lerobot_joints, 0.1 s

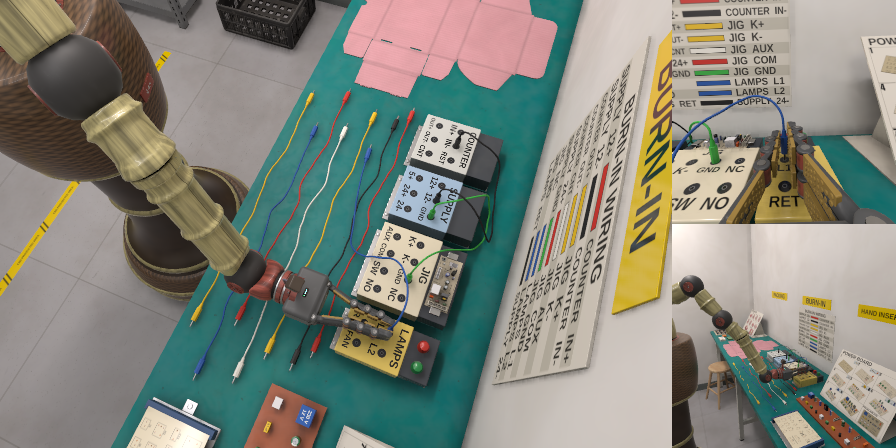R joints 40 65 66 21 153 63 12, 744 -446 90, 96 -27 -3, -27 -96 1, 10. Torso joints 402. Base. Camera 711 -587 895, -8 38 -92, 99 11 -5
{"j1.pos": 39.7, "j2.pos": 65.2, "j3.pos": 65.8, "j4.pos": 20.8, "j5.pos": 153.0, "j6.pos": 62.9, "j7.pos": 11.7, "grip.pos": 7, "t1.pos": 402.2, "forward.pos": 0.0, "left.pos": 0.0, "turn_left.pos": 0.0}

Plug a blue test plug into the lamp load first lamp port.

{"j1.pos": 39.6, "j2.pos": 65.9, "j3.pos": 65.4, "j4.pos": 20.6, "j5.pos": 153.1, "j6.pos": 62.9, "j7.pos": 11.7, "grip.pos": 0, "t1.pos": 402.3, "forward.pos": 0.0, "left.pos": -0.1, "turn_left.pos": 0.0}
